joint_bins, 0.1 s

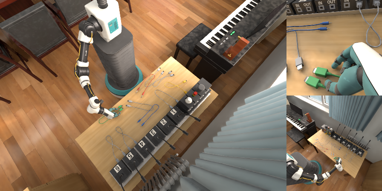R joints 17 44 71 89 -57 -4, 516 -407 13, 9 70 -71, 99 -12 0, 16, tips 16 26 124, 15 69 125, 6 43 74, -10 40 66, -21 39 60. Torso joints 325. Base. Camera 881 -443 1199, -25 24 -94, 69 72 0

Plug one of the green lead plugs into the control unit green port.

127 127 130 126 129 130 43 128 128 128 128 128 128 128 128 128 128 128 128 128 128 128 128 128 128 128
